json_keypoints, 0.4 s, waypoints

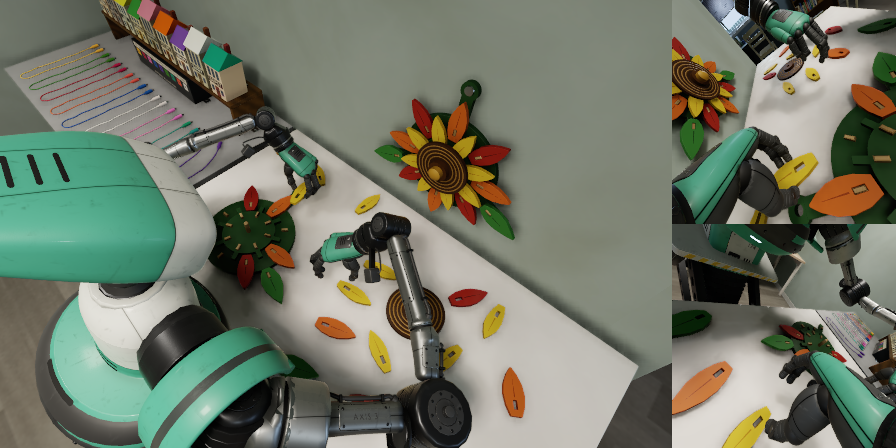R 398 -71 76, -1 0 -100, -55 84 1, 59, tips 15 10 125, 24 83 125, 7 84 125, -10 40 66, -22 39 59. L 524 195 69, 0 -1 -100, -25 97 -1, 31, tips 15 -21 124, 24 -67 125, 6 -67 125, -10 -41 57, -21 -40 52. Base. Camera 85 -392 855, 43 44 -79, 71 -70 0
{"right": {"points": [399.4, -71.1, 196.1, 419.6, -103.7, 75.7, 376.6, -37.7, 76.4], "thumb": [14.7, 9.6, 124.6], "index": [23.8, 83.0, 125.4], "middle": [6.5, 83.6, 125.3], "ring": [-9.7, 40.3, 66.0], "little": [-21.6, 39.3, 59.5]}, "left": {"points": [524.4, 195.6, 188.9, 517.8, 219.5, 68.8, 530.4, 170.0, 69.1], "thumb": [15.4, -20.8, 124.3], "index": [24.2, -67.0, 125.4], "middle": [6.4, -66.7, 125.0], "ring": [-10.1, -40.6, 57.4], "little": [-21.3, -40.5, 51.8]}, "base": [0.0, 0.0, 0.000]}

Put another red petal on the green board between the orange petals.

{"right": {"points": [464.2, -146.6, 195.2, 472.8, -184.4, 74.9, 452.7, -108.0, 75.5], "thumb": [14.7, 8.9, 124.6], "index": [23.8, 83.2, 125.4], "middle": [6.5, 83.4, 125.3], "ring": [-9.7, 40.3, 66.2], "little": [-21.4, 39.4, 59.5]}, "left": {"points": [466.7, 226.2, 188.2, 459.5, 242.2, 68.1, 472.0, 208.2, 68.3], "thumb": [16.4, -33.2, 121.9], "index": [22.7, -61.9, 123.9], "middle": [6.2, -61.4, 123.1], "ring": [-9.9, -42.4, 56.1], "little": [-21.3, -41.4, 50.9]}, "base": [0.0, -0.2, 0.000]}
